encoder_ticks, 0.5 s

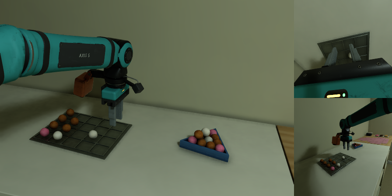R joints -8 17 86 0 76 -97, 818 100 84, 0 0 -100, -97 -26 0, 39. Camera 166 -444 558, 76 50 -42, 56 -83 5
1962,2241,3032,2046,2917,941,39

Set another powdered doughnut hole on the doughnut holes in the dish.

1900,2214,3103,2046,2871,1094,39
